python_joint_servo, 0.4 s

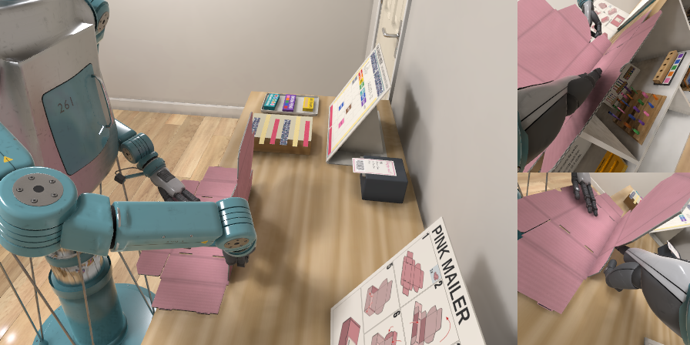R joints 71 34 -87 66 103 -58 -66, 517 -190 845, -1 -14 -99, 4 99 -14, 0, tips 26 84 87, 33 149 89, 5 40 64. L joints -23 13 -28 113 -10 -29 8, 306 71 760, 27 -13 -96, -86 43 -29, 30, tips 55 -104 74, 26 -143 97, 5 -154 102. Torso joints 353. Base. Camera 647 -760 1489, -12 82 -56, 99 15 1
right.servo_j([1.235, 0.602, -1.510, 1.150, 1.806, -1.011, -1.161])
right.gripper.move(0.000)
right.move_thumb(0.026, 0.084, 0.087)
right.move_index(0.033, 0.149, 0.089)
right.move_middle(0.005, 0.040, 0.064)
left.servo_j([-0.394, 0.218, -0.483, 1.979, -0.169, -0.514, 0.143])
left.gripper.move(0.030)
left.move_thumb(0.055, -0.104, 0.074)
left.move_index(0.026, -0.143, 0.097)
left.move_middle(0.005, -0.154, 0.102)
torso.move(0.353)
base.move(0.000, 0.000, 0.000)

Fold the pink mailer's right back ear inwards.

right.servo_j([1.187, 0.696, -1.520, 1.141, 1.846, -0.945, -1.214])
right.move_index(0.024, 0.141, 0.100)
right.move_middle(0.005, 0.040, 0.065)
left.servo_j([-0.381, 0.217, -0.486, 1.980, -0.159, -0.562, 0.141])
left.gripper.move(0.015)
left.move_index(0.027, -0.142, 0.099)
left.move_middle(0.004, -0.146, 0.109)
torso.move(0.351)
